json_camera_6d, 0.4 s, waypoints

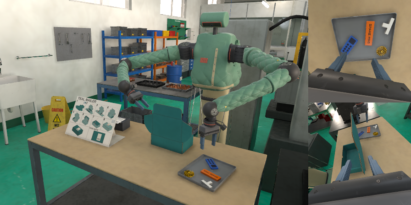R -62 30 1564, 69 68 -25, -54 27 -80, 50. L 300 238 1295, -1 96 28, -86 14 -50, 75. Base. Camera 745, 2 -96 -29
{"right": {"position": [-0.062, 0.030, 1.564], "rotation": [0.471, -0.688, -0.552, -0.544, 0.266, -0.796], "gripper": 0.050}, "left": {"position": [0.300, 0.238, 1.295], "rotation": [0.516, 0.246, -0.821, -0.857, 0.137, -0.497], "gripper": 0.075}, "base": [0.000, 0.000, 0.000]}

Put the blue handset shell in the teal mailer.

{"right": {"position": [-0.063, 0.029, 1.564], "rotation": [0.471, -0.688, -0.551, -0.544, 0.265, -0.796], "gripper": 0.050}, "left": {"position": [0.340, 0.320, 1.359], "rotation": [0.127, 0.280, -0.952, -0.992, 0.023, -0.125], "gripper": 0.064}, "base": [0.000, 0.000, 0.000]}
